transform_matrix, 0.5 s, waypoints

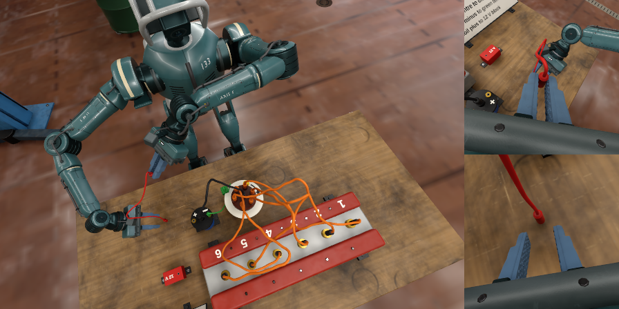R 490 -331 835, 12 64 -76, 98 -20 -1, 32. L 444 -201 1146, 32 -70 -64, -91 -41 -1, 10. Base. Camera 743 -35 1711, -42 9 -90, 35 93 -7
right matrix: 0.154 0.980 0.124 0.490 0.746 -0.198 0.636 -0.331 0.648 -0.005 -0.762 0.835; gripper: 0.032
left matrix: 0.258 -0.912 0.318 0.444 -0.588 -0.409 -0.697 -0.201 0.766 -0.007 -0.643 1.146; gripper: 0.010
base: 0.000 0.000 0.000

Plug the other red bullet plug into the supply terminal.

right matrix: 0.154 0.980 0.125 0.495 0.746 -0.198 0.636 -0.305 0.648 -0.005 -0.762 0.829
left matrix: 0.258 -0.912 0.318 0.444 -0.588 -0.409 -0.697 -0.201 0.766 -0.007 -0.642 1.146; gripper: 0.000
